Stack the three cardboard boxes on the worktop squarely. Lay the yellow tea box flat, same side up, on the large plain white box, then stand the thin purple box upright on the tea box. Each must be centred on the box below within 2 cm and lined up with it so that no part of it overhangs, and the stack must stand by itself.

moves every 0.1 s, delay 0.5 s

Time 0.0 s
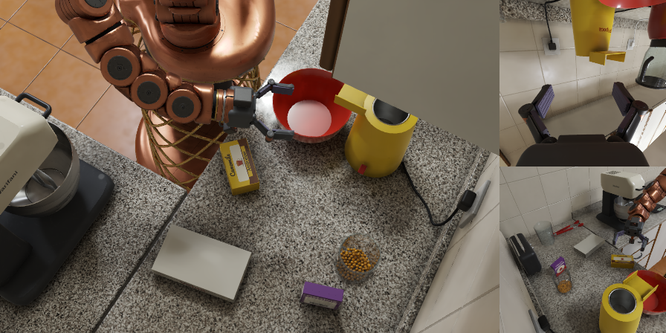C565 R522755395599514497503502600096e423711429

hold
R499504501498498503500
R496510503494495509500
R494516504490492514500
R492521505486490519500
R490523505483488521500
R488524506482486522500
R487524505482484521500
R487523504481484521500
R485522503481483520500
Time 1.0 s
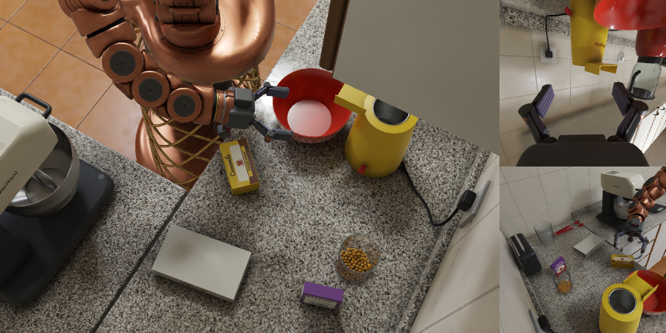C565 R519762397595532504491515598096e429702428

R484522502481482520500
R482522500481482520500
R482521499481481519500
R480519498481480518500
R480518497481480518500
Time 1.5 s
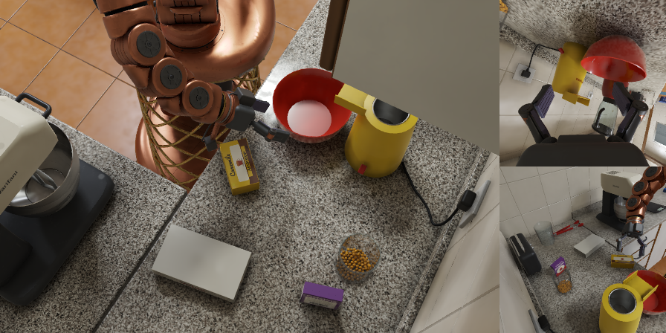C565 R513774399574567510456537582096e444690430

R480517496482479518500
R479516493482479518500
R481517493482478518500
R484519493482477517500
R489522494483477517500
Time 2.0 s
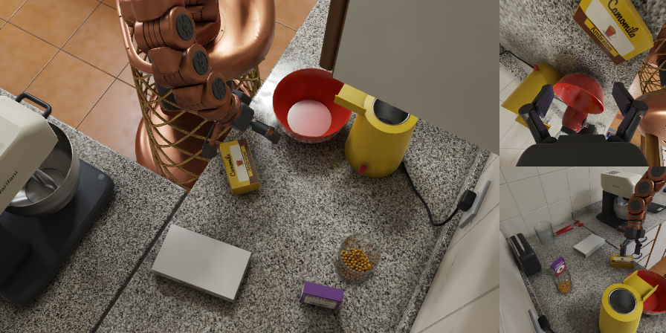C565 R503785399545589504420539545096e458685434

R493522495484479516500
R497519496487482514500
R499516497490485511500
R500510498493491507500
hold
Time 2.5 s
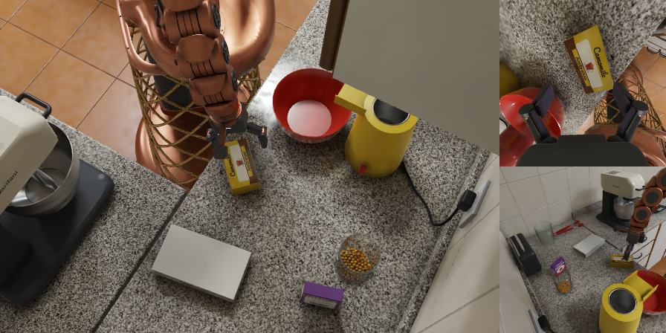C565 R494795395518597486402518498096e470685438

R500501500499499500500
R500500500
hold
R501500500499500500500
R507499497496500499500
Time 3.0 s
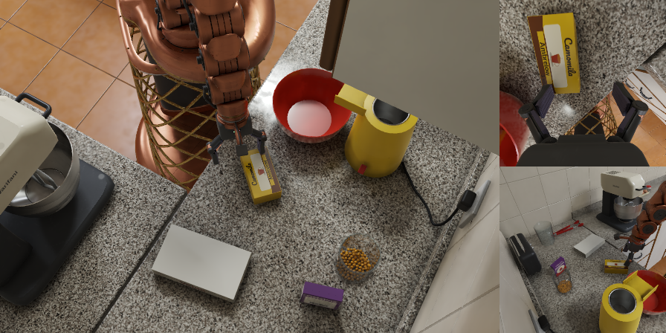C565 R493801393507596473403500475096e481689440

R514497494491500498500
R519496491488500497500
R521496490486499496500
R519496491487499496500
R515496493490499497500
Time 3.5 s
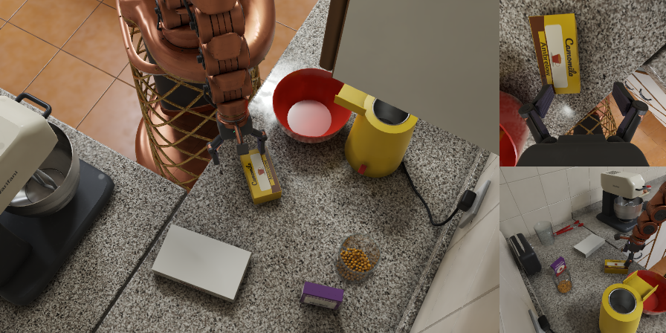C565 R494801393508595471403500474096e481689441

R508498496
R502499499498500499500
R500500500
R500500500
hold
